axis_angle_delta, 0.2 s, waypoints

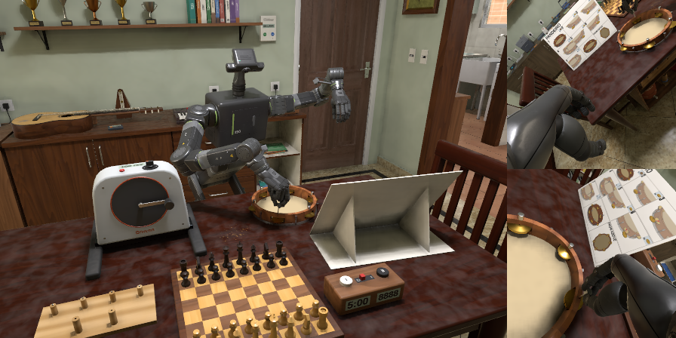R 655 -178 848, 0 0 -100, 81 59 0, 1, tips 14 39 124, 25 55 126, 6 55 125, -10 43 56, -22 42 51. L 344 383 1010, 0 0 -100, -91 42 0, 52, tips 15 -14 124, 21 -80 126, 4 -80 125, -13 -81 122, -28 -83 109. Base. Camera 1572 -826 1450, -79 47 -38, 52 86 -2

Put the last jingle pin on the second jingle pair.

right position: 0.1 -0.1 -0.4; gripper: 0.0; thumb: 0.2 1.0 -0.3; index: -0.2 -0.7 -0.3; middle: 0.0 -0.3 -0.1; ring: 0.0 0.0 0.0; little: 0.1 -0.1 0.1
left position: 0.0 0.0 0.0; gripper: 5.2; thumb: 0.0 0.0 0.0; index: 0.0 0.0 0.0; ring: 0.0 0.0 0.0; little: 0.0 0.0 0.0
base: 0.0 0.0 0.0
